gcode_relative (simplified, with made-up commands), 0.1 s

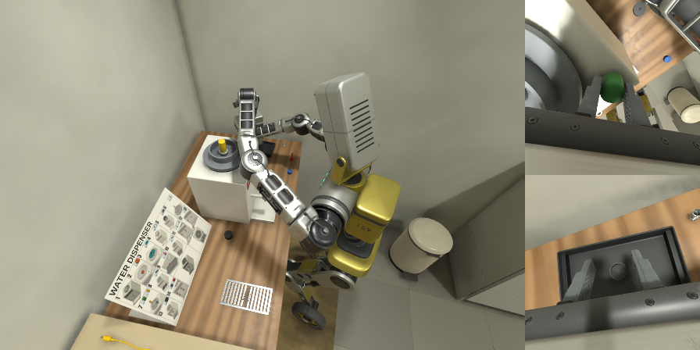R 619 -336 57, 15 -65 -75, -97 -23 0, 52. L 487 -78 327, 0 1 -100, -59 -81 -1, 31. Base. Camera 1 606 1066, 34 -55 -76, -86 -51 -1

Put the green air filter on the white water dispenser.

T2 G91 G1 X0.0 Y0.0 Z0.0 A0.0 B0.0 C2.0 S40.7
